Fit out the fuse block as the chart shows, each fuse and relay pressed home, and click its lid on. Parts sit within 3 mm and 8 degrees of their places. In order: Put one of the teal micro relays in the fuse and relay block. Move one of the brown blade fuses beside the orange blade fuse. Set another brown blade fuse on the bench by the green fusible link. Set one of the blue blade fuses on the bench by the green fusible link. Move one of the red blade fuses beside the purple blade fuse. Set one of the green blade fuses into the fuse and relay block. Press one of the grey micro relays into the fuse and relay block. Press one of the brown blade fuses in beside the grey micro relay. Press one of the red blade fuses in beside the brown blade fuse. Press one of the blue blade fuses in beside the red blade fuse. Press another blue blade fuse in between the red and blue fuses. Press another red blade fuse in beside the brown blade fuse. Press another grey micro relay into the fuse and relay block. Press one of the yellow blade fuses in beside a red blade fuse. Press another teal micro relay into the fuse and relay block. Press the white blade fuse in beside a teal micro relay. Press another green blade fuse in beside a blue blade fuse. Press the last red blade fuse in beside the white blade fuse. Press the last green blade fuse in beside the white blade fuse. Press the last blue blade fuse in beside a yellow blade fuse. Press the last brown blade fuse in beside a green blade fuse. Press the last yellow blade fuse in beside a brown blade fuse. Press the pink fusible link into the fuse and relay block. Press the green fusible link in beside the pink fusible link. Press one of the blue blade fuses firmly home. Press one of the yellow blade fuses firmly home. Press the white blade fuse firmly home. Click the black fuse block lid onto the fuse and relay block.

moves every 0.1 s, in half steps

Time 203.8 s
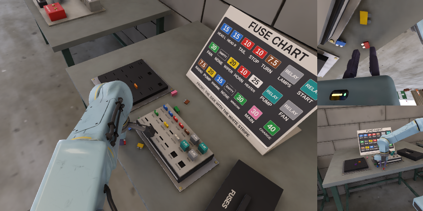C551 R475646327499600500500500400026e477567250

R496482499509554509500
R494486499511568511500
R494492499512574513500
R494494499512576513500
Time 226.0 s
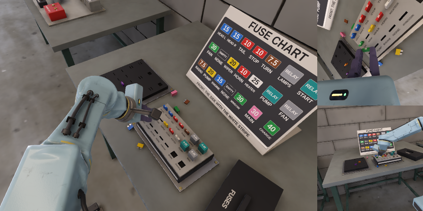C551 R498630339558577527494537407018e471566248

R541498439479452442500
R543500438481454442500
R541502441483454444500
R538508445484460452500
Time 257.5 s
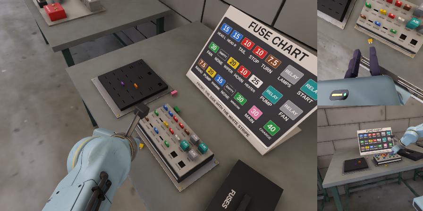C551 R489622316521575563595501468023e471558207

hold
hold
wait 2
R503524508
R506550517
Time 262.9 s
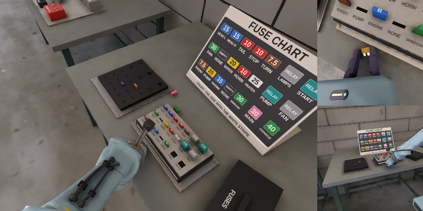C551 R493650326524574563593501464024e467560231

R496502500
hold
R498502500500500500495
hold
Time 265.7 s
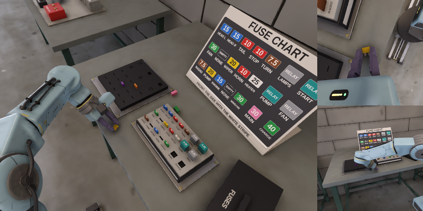C551 R467647340560574470455501411018e437591276

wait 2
R502500500
hold
R500502500
R500506500
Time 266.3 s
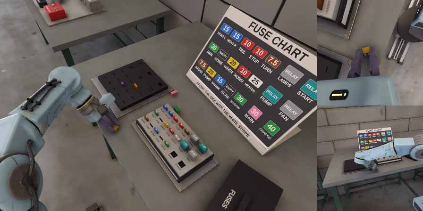C551 R467648340560574470455501411018e437591276

R500508500
R500508500
R500506500
R500504500
R500500500
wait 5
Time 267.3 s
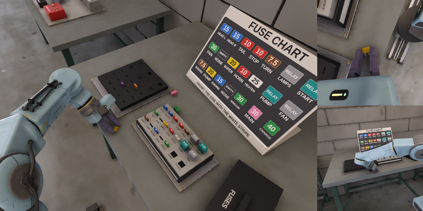C551 R467649340560574470455501411018e437591276

R500500500500502500510
R500500500500502500506
hold
R500500498
hold
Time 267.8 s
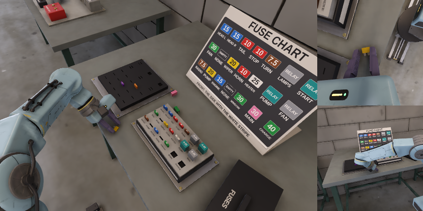C551 R467649340560574470454501411024e437591277

hold
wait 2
R500496500
R500490500
R500482500
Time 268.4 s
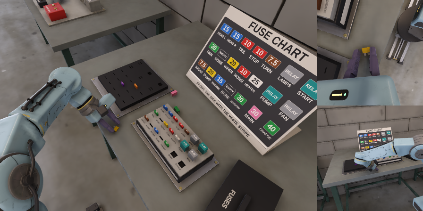C551 R467648340560574470454501411024e437591276

R500476500502498504500
R500476500508500517500
R502480498516500534500
R504486498527500553500
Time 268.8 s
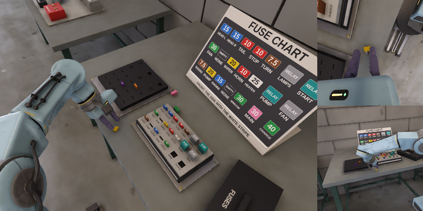C551 R467643340545586477454501411024e442585273

R504488498534500566500
R504492498537500572500
R502496498537500572500
R502498498535500568500e566462449
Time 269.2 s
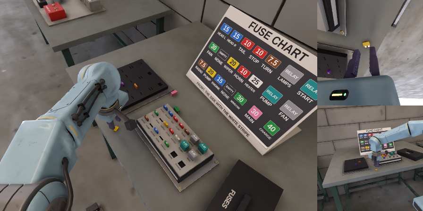C551 R468642339495600503454500411024e460573260

R502498498530500561500
R502504500521500540500
R504510500510502517500
R498510500
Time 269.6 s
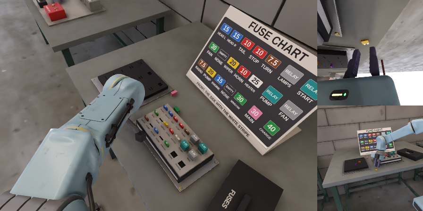C551 R468643339472595515454500411024e468569255

R500504500500500502500
R500502500
hold
hold
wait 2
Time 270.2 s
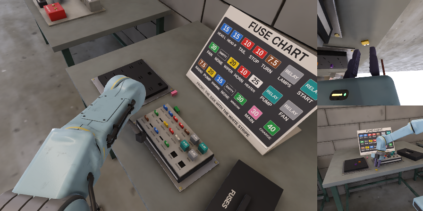C551 R469644339471594515454500411024e469569256

R502514500500502500500
R502528502500504500500
R500530502
R500522500
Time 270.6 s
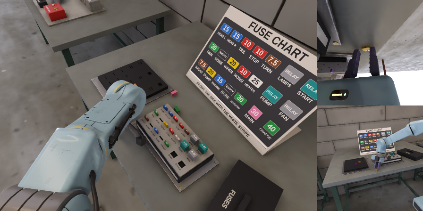C551 R469649340471595515452500412024e469570257

R500514500
R500508500500500500494
R500504502
R502502502
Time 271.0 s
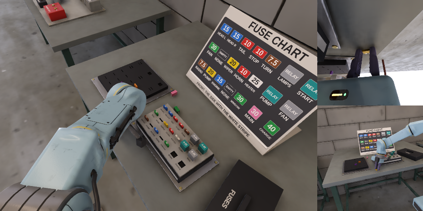C551 R469650340471594515452500412019e469570258

hold
R502502500500500500491
R500502500500500500491
R500502502500500500491
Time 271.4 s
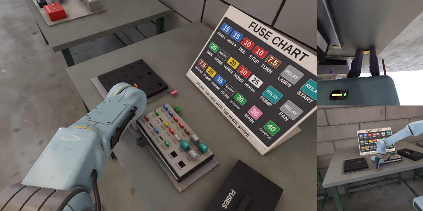C551 R469650340471594516452500412018e469570258

hold
R500502500
hold
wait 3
R500482500
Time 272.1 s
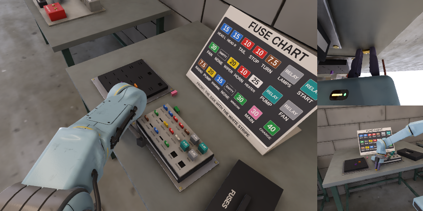C551 R469650340471594516452500412018e469570258

R502460500500498498500
R512442497492488483500
R522436495484476466500
R530446496482466454500
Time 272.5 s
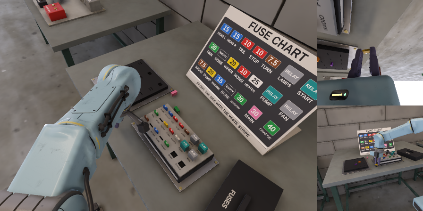C551 R472638339486599506464501407018e468570257

R536456496483460446500
R540468495484460439500e461508511
R540476497488460437500
R540482497494458436500
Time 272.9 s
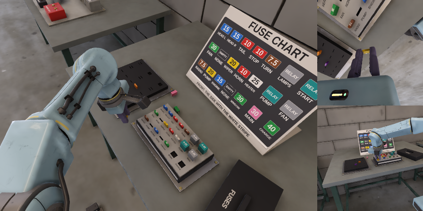C551 R480632338525597498490501400018e461571258

R544486497500458437500
R542490497506458437500
R542492497510460438500
R540494497513460442500
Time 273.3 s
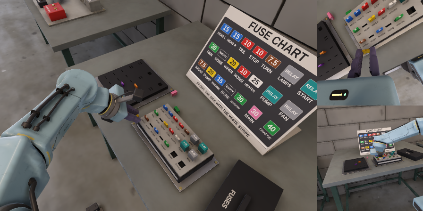C551 R489629338564576515521501402018e455568251

R538498497515462446500
R534502498518466451500
R530506498521468457500e481496478
R526512499518472466500e479500491
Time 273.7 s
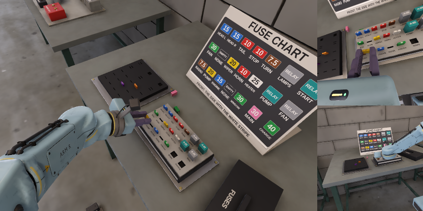C551 R498629337579541545548501413018e453566245

R518518498513480476500
R512520499506490487500
R502518500
R500510500
